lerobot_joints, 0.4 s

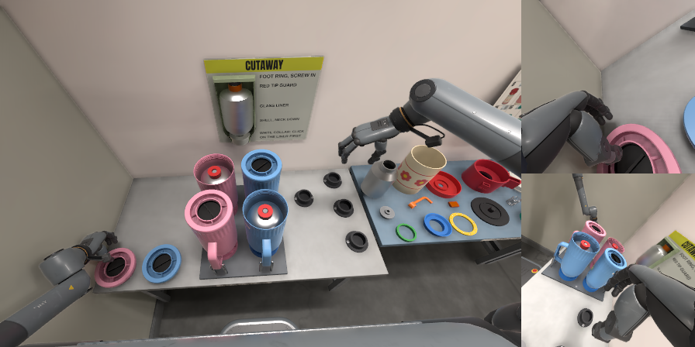R joints 33 74 -34 97 111 -69 -60, 543 -313 378, 0 0 -100, 20 98 0, 60, tips 17 8 124, 27 85 125, 6 85 125, -13 40 67. L joints -7 56 -37 70 3 -11 71, 422 521 66, 0 0 -100, -96 -26 0, 49, tips 17 -14 124, 26 -79 125, 6 -79 125, -13 -40 67. Torso joints 802. Base. Camera 125 -4 869, 61 -3 -79, -5 -100 0
{"right_j1.pos": 32.9, "right_j2.pos": 74.4, "right_j3.pos": -33.7, "right_j4.pos": 96.6, "right_j5.pos": 110.7, "right_j6.pos": -68.8, "right_j7.pos": -60.4, "right_grip.pos": 62, "right_thumb_x.pos": 16.9, "right_thumb_y.pos": 8.2, "right_thumb_z.pos": 123.7, "right_index_x.pos": 27.0, "right_index_y.pos": 84.8, "right_index_z.pos": 125.0, "right_middle_x.pos": 5.6, "right_middle_y.pos": 84.6, "right_middle_z.pos": 124.7, "right_ring_x.pos": -13.1, "right_ring_y.pos": 40.4, "right_ring_z.pos": 66.6, "left_j1.pos": -7.3, "left_j2.pos": 56.3, "left_j3.pos": -37.1, "left_j4.pos": 70.2, "left_j5.pos": 2.6, "left_j6.pos": -11.0, "left_j7.pos": 71.3, "left_grip.pos": 51, "left_thumb_x.pos": 17.1, "left_thumb_y.pos": -14.1, "left_thumb_z.pos": 123.7, "left_index_x.pos": 26.5, "left_index_y.pos": -79.2, "left_index_z.pos": 124.9, "left_middle_x.pos": 5.6, "left_middle_y.pos": -79.2, "left_middle_z.pos": 124.8, "left_ring_x.pos": -13.1, "left_ring_y.pos": -40.2, "left_ring_z.pos": 66.8, "t1.pos": 801.8, "forward.pos": 0.0, "left.pos": 0.0, "turn_left.pos": 0.0}

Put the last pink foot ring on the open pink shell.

{"right_j1.pos": 32.8, "right_j2.pos": 74.4, "right_j3.pos": -33.6, "right_j4.pos": 96.7, "right_j5.pos": 110.7, "right_j6.pos": -68.8, "right_j7.pos": -60.4, "right_grip.pos": 63, "right_thumb_x.pos": 17.1, "right_thumb_y.pos": 7.8, "right_thumb_z.pos": 123.6, "right_index_x.pos": 27.3, "right_index_y.pos": 84.9, "right_index_z.pos": 125.0, "right_middle_x.pos": 5.6, "right_middle_y.pos": 84.7, "right_middle_z.pos": 124.8, "right_ring_x.pos": -13.2, "right_ring_y.pos": 40.4, "right_ring_z.pos": 66.7, "left_j1.pos": -4.7, "left_j2.pos": 50.2, "left_j3.pos": -36.6, "left_j4.pos": 61.3, "left_j5.pos": 1.2, "left_j6.pos": -7.7, "left_j7.pos": 68.8, "left_grip.pos": 50, "left_thumb_x.pos": 17.2, "left_thumb_y.pos": -14.0, "left_thumb_z.pos": 123.6, "left_index_x.pos": 26.7, "left_index_y.pos": -79.0, "left_index_z.pos": 124.9, "left_middle_x.pos": 5.6, "left_middle_y.pos": -78.4, "left_middle_z.pos": 124.7, "left_ring_x.pos": -13.1, "left_ring_y.pos": -40.2, "left_ring_z.pos": 66.8, "t1.pos": 801.8, "forward.pos": -0.1, "left.pos": 0.0, "turn_left.pos": 0.0}
